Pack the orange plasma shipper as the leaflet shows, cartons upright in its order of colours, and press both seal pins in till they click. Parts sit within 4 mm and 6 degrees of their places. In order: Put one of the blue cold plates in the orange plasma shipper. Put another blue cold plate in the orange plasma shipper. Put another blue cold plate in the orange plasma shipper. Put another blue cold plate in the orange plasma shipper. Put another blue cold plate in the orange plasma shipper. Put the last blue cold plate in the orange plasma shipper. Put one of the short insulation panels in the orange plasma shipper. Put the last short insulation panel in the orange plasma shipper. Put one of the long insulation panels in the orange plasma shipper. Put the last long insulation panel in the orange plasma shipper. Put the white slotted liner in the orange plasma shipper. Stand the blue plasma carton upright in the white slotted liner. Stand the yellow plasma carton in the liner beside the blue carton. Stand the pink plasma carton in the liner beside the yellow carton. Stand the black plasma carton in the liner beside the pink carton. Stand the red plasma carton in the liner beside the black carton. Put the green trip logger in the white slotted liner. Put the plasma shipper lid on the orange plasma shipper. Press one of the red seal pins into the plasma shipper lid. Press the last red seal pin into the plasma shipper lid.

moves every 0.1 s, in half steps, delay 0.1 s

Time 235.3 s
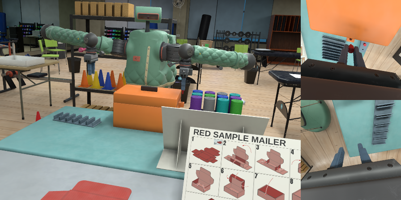C516 R407579674500600500478500402040e312518758 L550589617500600500523500597016e659548681

L500530504500500500500
hold
L498500502
hold
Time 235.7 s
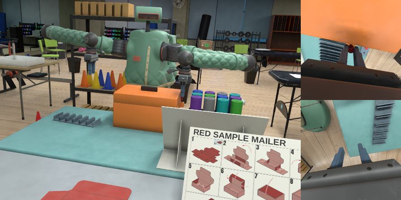C516 R407579674500600500478500402040e312518758 L550596618500600500523500597016e659549681

hold
hold
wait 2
L500498502
hold
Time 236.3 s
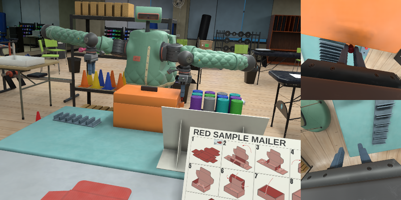C516 R407579674500600500478500402040e312518758 L550596618500600500523500597016e659549681

L500496504
hold
hold
L498498502
L498502502
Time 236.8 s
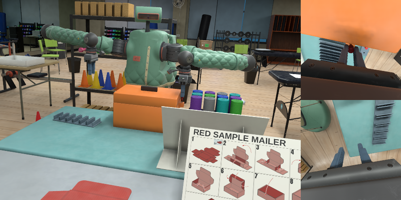C516 R407579674500600500478500402040e312518758 L550596618500600500523500597016e659549681

L498506502
L500508502
L500508502
L498506502
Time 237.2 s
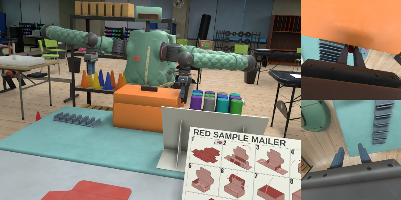C516 R407579674500600500478500402040e312518758 L550597618500600500523500597016e659549681

L498506502
L498508502
L500508502
L500508502
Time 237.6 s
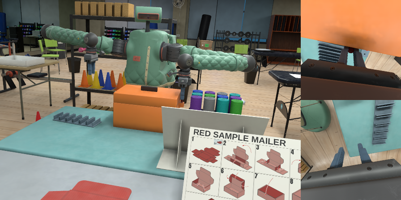C516 R407579674500600500478500402040e312518758 L550600618500600500523500597016e659550681

L498508502
L498512502
L498510502
L498510502
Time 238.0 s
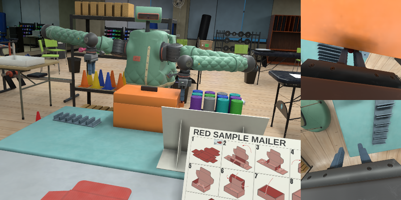C516 R407579674500600500478500402040e312518758 L550602618500600500523500597016e659551681

L500512502
L500514502
hold
hold
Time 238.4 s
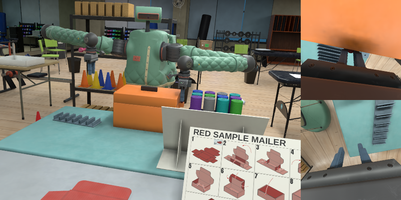C516 R407579675500600500478500402040e312518758 L550603618500600500523500597016e659551681

hold
hold
L498502502
L498498502500500500512
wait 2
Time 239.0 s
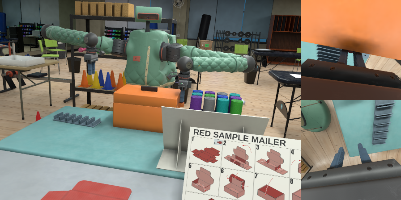C516 R407579674500600500478500402040e312518758 L550603618500600500523500597016e659551681

hold
L500492504
L500480504
L500462504
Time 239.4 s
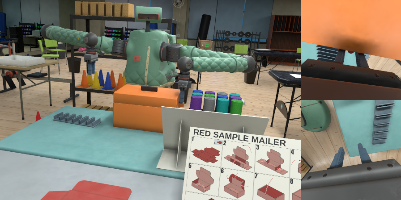C516 R407579674500600500478500402040e312518758 L550603618500600500523500597028e659551681

L502434506e492484490
L508416512500498500506e500478498
L525428534
L543460553500496500500
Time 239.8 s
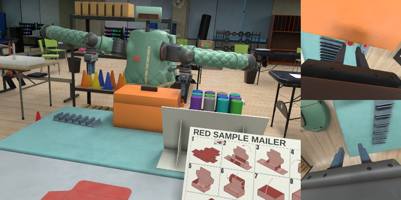C516 R407579674500600500478500402040e312518758 L551591619500600500522500598028e660547682

L549512555500494500500
L541562549500496500500
L537586545500496498500
L535586543500496500500
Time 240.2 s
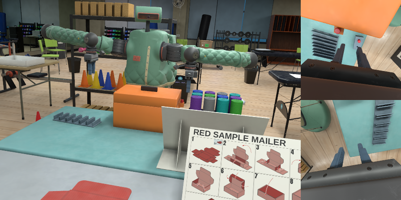C516 R407579675500600500478500402040e312518758 L561593630500600500519500598034e669546695

L537588545500494500500
L533582543
L525576532500496500500
L518570524
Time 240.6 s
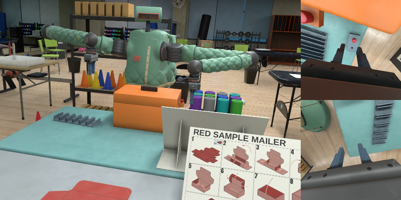C516 R407579674500600500478500402040e312518758 L569615639500600500515500599034e675546708

L510550512
L502528504
L498512502
hold
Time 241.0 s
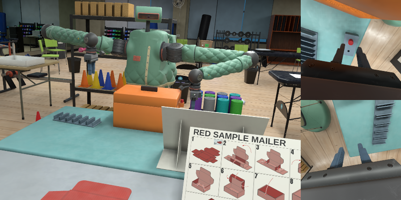C516 R407579674500600500478500402040e312518758 L571624641500600500514500599034e675546709

hold
L500508504
L498522502
L498534502
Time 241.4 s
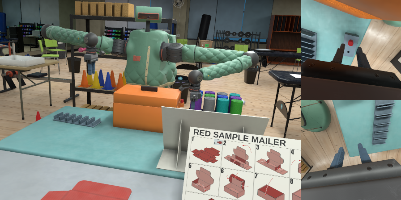C516 R407579674500600500478500402040e312518758 L571626641500600500514500599034e675547709

L498540502
L500532502
L500520502
L500506502
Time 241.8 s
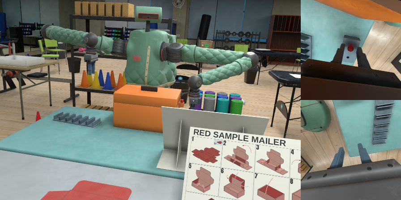C516 R407579674500600500478500402040e312518758 L571634641500600500514500599034e674548707

hold
hold
L498496502500500500466
hold
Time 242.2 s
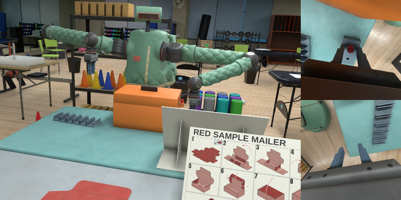C516 R407579674500600500478500402040e312518758 L571636641500600500514500599034e674548707

hold
hold
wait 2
L500480502
L500458502
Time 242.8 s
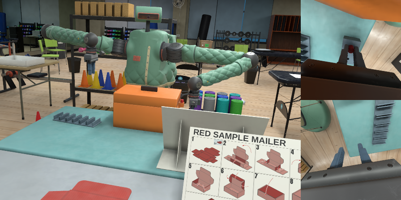C516 R407579674500600500478500402040e312518758 L571636641500600500514500599016e674548707

L500428502
L498404502
L498390504
L498388502
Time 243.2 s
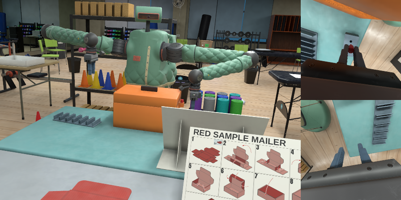C516 R407579674500600500478500402040e312518758 L571621641500600500514500599016e676546710

L500386502
L498390502
L492386502
L480392502
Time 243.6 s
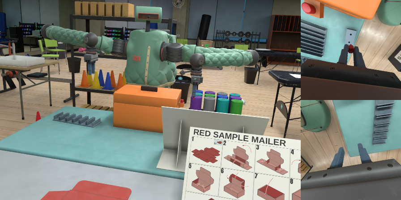C516 R407579674500600500478500402040e312518758 L571597641500600500514500599016e676544711

L454402501
Re502502494 L428422501500502498500e456504407
L408452500
L384464502500502500500
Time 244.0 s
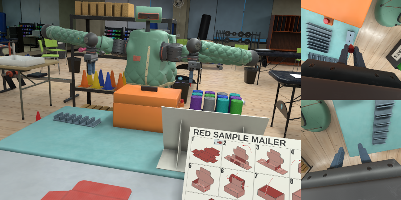C516 R407579674500600500478500402040e312518758 L563578641500600500515500599016e672544701

L380482502500504500500
L390498502
L388498504
L390498504500502500500
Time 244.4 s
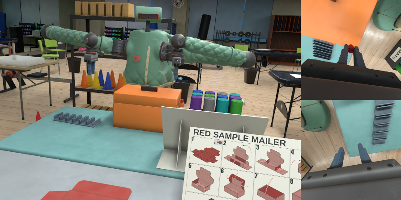C516 R407579674500600500478500402040e312518758 L538574641501600500516500599016e656544676

L390498502e404502404
Re502500494 L386498502500504502500e400498410
L388500502e396502418
L392502502e391508424
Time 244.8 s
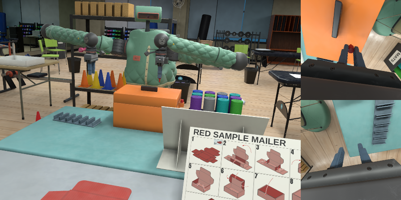C516 R407579674500600500478500402040e312517758 L513574641500600500518500598016e635544656

Re500510492 L390502502498502500500e391504430
L392506502e393502438
L388506502500502502500
L390504502500504502500
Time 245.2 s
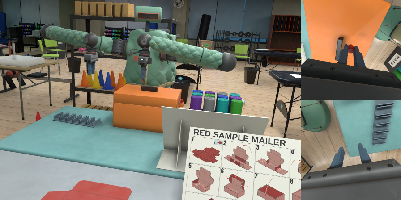C516 R407579674500600500478500402040e312518758 L486576640501600500520500598016e606544638

L390506502
L392510502
L400524502500502502500e397510470
L412540500
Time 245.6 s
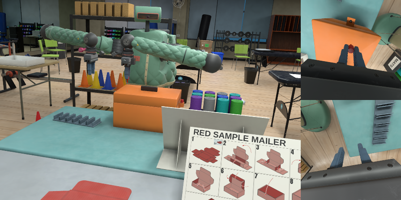C516 R406579674500600500478500402040e312518758 L465578640501600500521500598016e588545631

L450558501
L486570502
L504558500
L506534500
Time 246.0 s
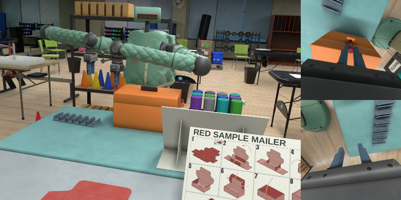C516 R406579674500600500478500402040e312518758 L452590640500600500522500598016e577551629

L502514502
hold
hold
hold
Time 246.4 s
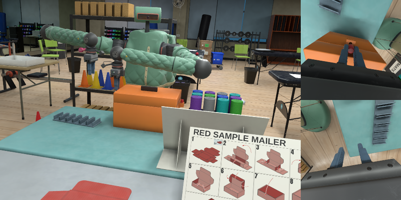C516 R406579675500600500478500402040e312518758 L452595640500600500522500597016e577554629

hold
hold
L506498500
L506498500
